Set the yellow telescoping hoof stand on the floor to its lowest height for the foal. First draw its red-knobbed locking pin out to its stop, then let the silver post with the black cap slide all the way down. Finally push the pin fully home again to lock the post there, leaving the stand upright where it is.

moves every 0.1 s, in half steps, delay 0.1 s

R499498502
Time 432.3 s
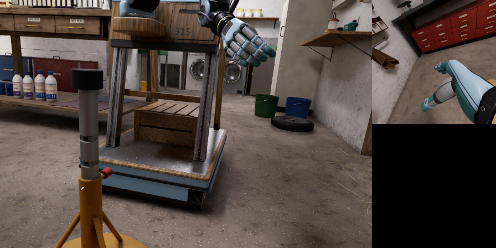C514 R547491402577554467459504409096t515488623i521606624m504606625r487607622l472604602e513371453

Rm500498500
Ri498500500m500481499r500489501l500498501
Ri496500500m500456485r500458494l502476507
Ri495500500m502445462r502437467l506446496
Rm502458456r503449447l507439468
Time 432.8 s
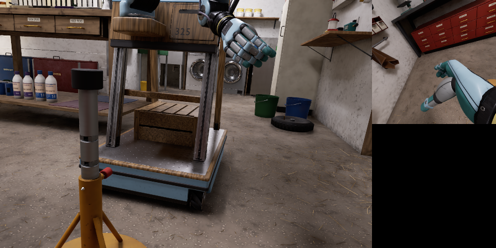C514 R547491402577554467459504409081t515488623i517606624m504562610r488563614l474577609e513371453

Ri498500500m502482469r502476456l505461455
Rr501496479l501489465
Rm500499494l500501483
Ri499500500m500500495r500501495
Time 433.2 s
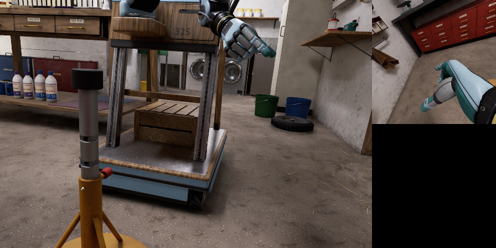C514 R547491402577554467459504409072t515488623i516605624m506544578r490539570l478539563e513371453

R490510499500506500500t500503501i500496501l501500497
R473528499504514499500t500507501i500493501
R448552503506524500500t500510501i500490501
R421572508511534499500t500511500i500490500
